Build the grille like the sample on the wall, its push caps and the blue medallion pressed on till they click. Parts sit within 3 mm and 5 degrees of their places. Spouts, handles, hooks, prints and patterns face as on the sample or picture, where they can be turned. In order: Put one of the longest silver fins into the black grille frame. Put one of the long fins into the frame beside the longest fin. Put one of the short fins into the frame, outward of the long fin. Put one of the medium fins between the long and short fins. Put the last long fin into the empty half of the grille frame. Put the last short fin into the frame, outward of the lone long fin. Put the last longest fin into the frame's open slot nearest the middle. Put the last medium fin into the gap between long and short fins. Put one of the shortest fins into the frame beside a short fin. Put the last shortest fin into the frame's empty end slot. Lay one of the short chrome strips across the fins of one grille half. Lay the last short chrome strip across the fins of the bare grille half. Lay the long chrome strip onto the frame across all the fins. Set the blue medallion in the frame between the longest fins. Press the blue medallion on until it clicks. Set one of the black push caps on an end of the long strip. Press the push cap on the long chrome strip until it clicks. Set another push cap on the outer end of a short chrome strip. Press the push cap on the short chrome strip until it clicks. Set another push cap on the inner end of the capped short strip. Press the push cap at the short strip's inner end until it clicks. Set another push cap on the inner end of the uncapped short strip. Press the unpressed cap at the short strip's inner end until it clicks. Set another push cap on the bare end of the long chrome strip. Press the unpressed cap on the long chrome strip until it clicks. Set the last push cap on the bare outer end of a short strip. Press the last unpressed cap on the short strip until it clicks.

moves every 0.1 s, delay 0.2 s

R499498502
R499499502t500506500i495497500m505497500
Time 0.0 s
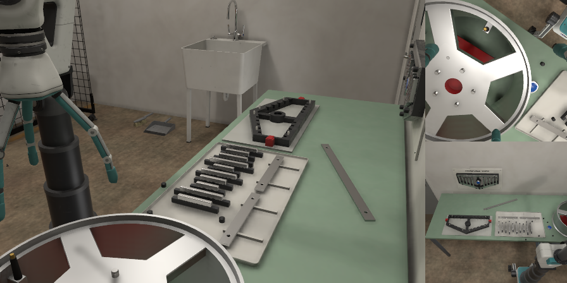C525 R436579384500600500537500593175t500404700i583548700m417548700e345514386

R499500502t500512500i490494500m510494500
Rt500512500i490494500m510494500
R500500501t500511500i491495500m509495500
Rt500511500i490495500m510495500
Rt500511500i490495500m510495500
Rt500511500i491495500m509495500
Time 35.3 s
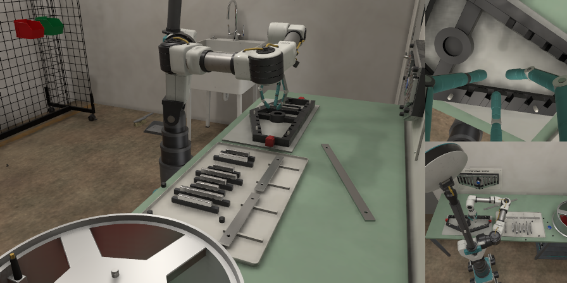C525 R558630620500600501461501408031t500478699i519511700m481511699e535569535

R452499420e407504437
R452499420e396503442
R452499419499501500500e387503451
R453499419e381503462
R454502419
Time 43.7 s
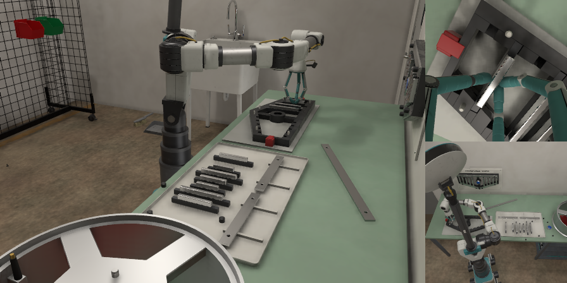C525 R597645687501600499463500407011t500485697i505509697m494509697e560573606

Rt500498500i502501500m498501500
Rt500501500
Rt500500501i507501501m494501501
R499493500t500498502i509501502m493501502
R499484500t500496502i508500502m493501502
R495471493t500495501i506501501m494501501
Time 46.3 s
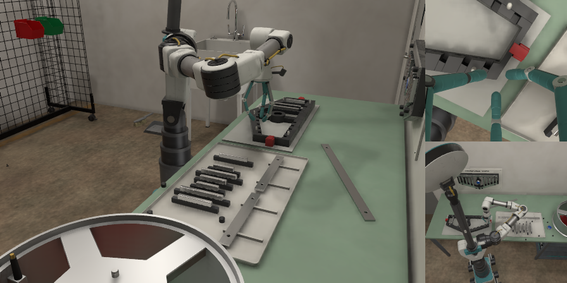C525 R540629585501600500461501408032t500478699i519511700m481511699e492571507

R451503420
R455510426e385501507
R461520437e404501514
R471526454e431502515
R482528473
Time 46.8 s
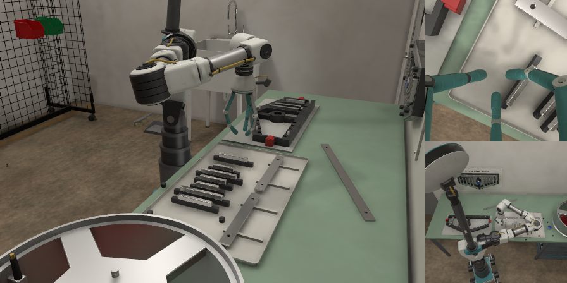C525 R524631557501600500460500408032t500478699i519511700m481511699e454571504

R491522487
R496514496
R498506499500501500500
hold
hold
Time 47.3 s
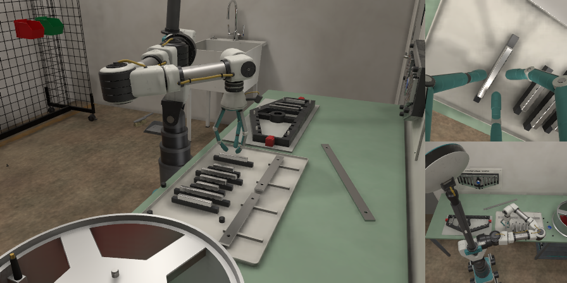C525 R517640544500600500460500408032t500478699i519511700m481511699e436572507

R500499501500500500500
hold
R500502502
R500507502
R500513502
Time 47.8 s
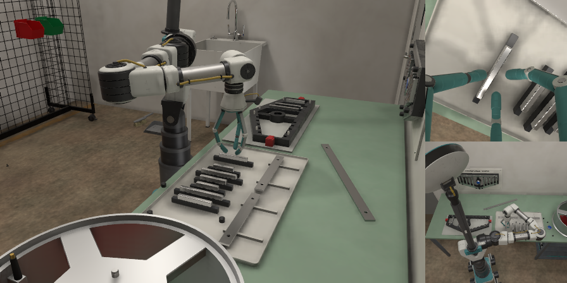C525 R516641544500600500460500409032t500478699i519511700m481511699e436572507

R500516502
R499517501
R499514501
R499510501t500505500i496497500m505497500
Rt500510500m509495500
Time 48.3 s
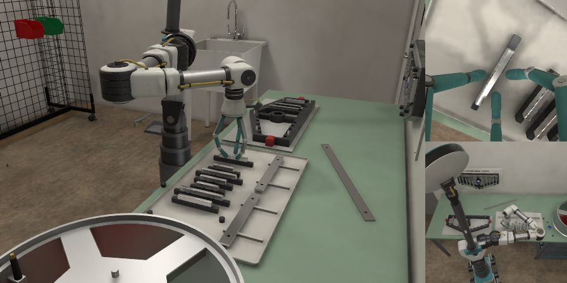C525 R517647544500600500460500409032t500478699i519511700m481511699e436571507

Rt500505500i496497500m504498500
Rt500505500i495498500m504497500
Rt500499500i495498500m500499500
Rt500508497i490494496m510494496
Rt500525489i471482485m531482484
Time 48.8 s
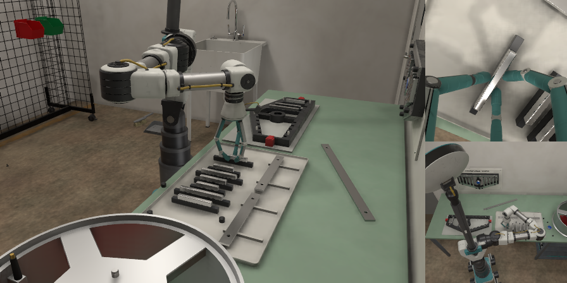C525 R517648544500600500460500409018t500485700i513508700m487508700e436571507

Rt500539481i457474472m546473471
R499494501t500539480i463474475m537473475
R499485501t500537482i465474477m533473478
R502470505t500535484i463475476m535474476
R506453512i462474475m536473475
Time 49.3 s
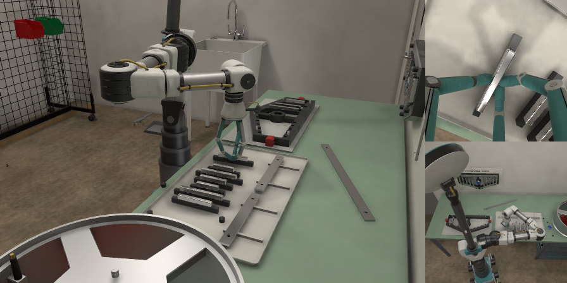C525 R517647544500600500460500409005t500489697i505507697m498507696e436571507

R515448527
R525454547i463475476m535474476
R535469564
R541482575t500534484i464475476
R543491580e613500502
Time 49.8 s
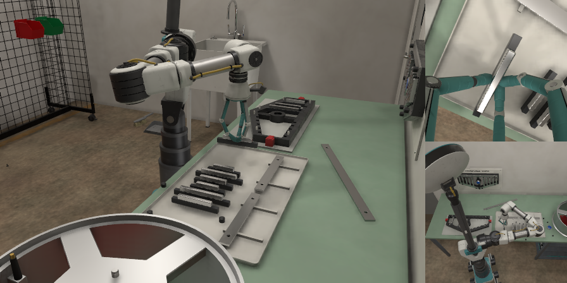C525 R523631555500600500460500409005t500489697i505507697m498507696e452571504

R543496582t500534485e615498514
R543498582t500534484i463475476e611496524
R544499582t500535484e608495536
R544499582t500534484e600495543
R543499583e593496550
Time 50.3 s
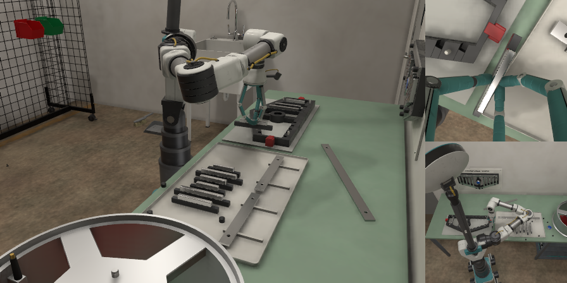C525 R538629582500600500460500409005t500489697i505507697m498507696e490571507

R543498583501500499500e585496557
R543499582e577497562
R544499582e569497565
R544499582e561496567
R543499582
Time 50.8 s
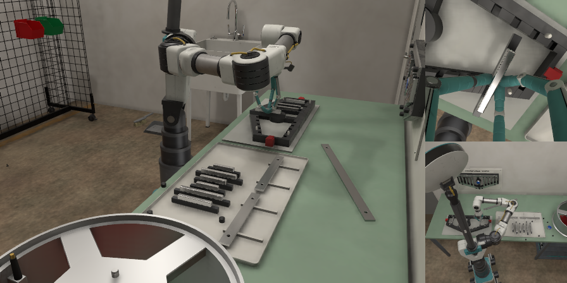C525 R557630617500600500459500409005t500489697i505507697m498507696e533569533

R543499581
R543499581
R544498581
R544499581
R543501581
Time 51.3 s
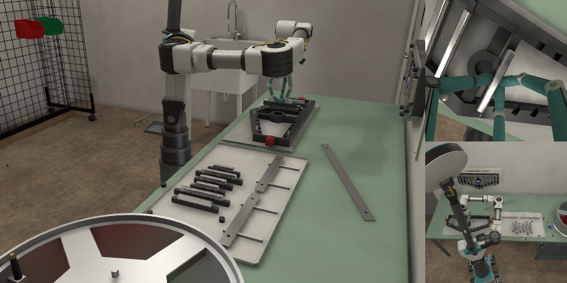C525 R574630648499600500459500409005t500489697i505507697m498507696e552567563

R539507575
R534514565
R525519548
R515522529
R507518513
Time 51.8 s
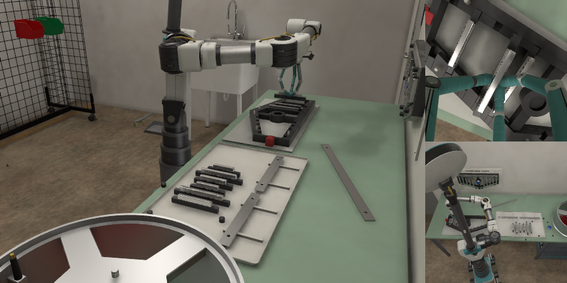C525 R589633675499600500459500409005t500489697i505507697m498507696e559568592

R502512504501500499500
hold
R499501501
hold
hold
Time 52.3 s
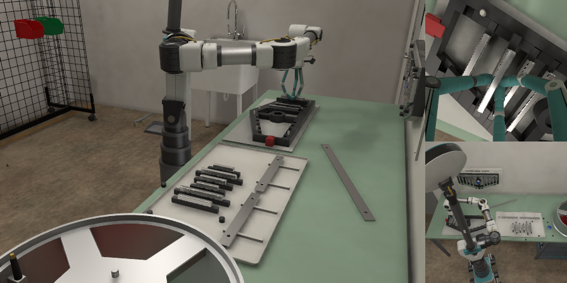C525 R591638678500600501460501409005t500489697i505507697m498507696e560570594

R499501502499503498500
R498504504498506497500
R498505504498506498500
R498505503
R499506502499502499500
R499507501
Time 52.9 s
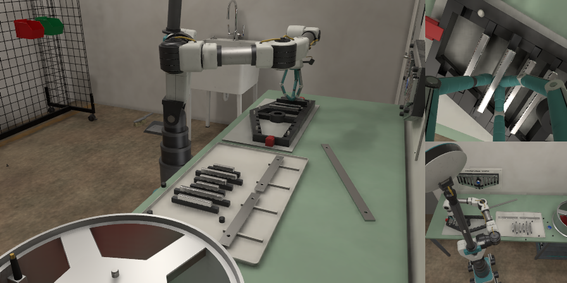C525 R591639679502600499455500411005t500489697i505507697m498507696e560570596

R499509501
R499510501
R499510501
R499508501t500526489i471480483m527479483
R499505501t500509497i490493496m510493496
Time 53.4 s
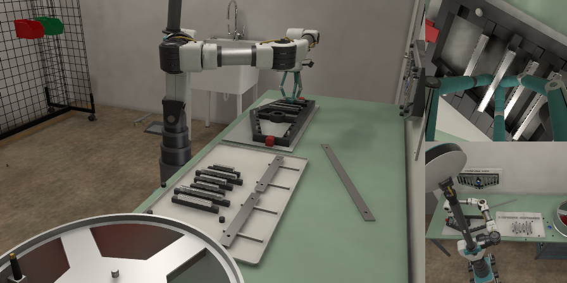C525 R591643679503600499454500411006t500489697i505507697m498507696e560572596

Rt500499500i501500500m499500500
Rt500499500i501501500m499501500
Rt500499500i501500500m499500500
Rt500498500i501500500m498500500
Rt500497500i502501500m497501500
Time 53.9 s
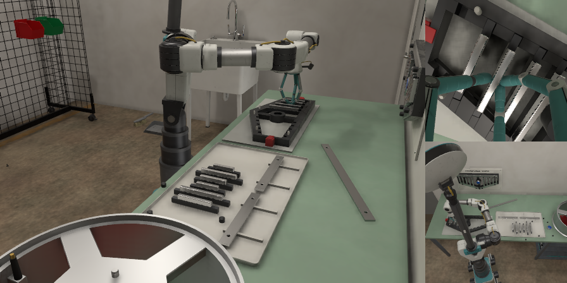C525 R591644679503600499454500411011t500486698i507509697m496509697e560573596

hold
hold
Ri504501501m494501501
R500498501t500498501i506501501m492500502
R499490501i507501501m492500502
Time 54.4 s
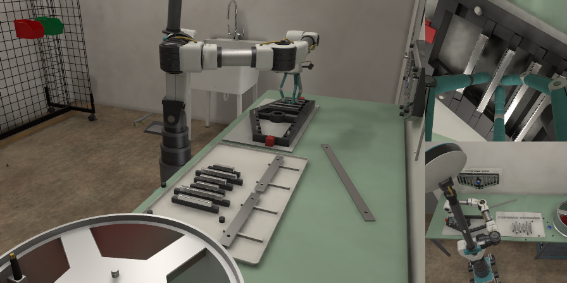C525 R591644679503600499454500411016t500483698i510510697m492510697e560573596

R498480499t500496501i506501501m493501501
R492466488t500496501i505501501m495501501
R484458473
R473461453500499501500
R465471436m499500500
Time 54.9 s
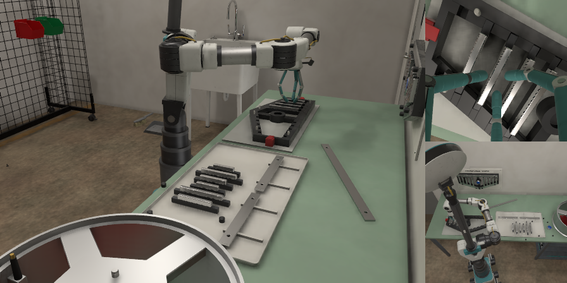C525 R590638677503600499454500411030t500479699i518511699m482511699e560570595

R459484426
R457492421
R455497420
R455499420500499501500
R455499420
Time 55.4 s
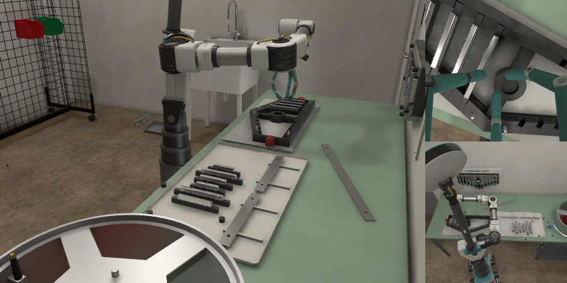C525 R575629649503600499455501411031t500478699i519511699m481511699e553566563

R455499420
R455499420499499502500e441503424
R455499421
R455499421
R455499421499499501500
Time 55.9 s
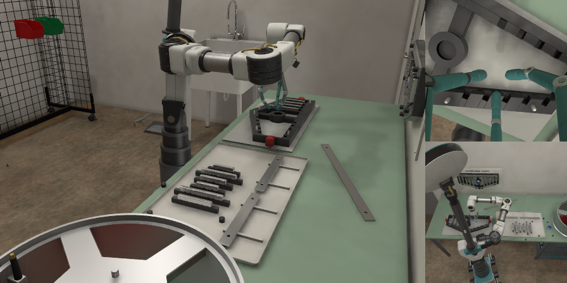C525 R559629617502600500456501410031t500478699i519511699m481511699e533568533

R455499420
R455499420
R455499421500499501500
R455499421
R455499421
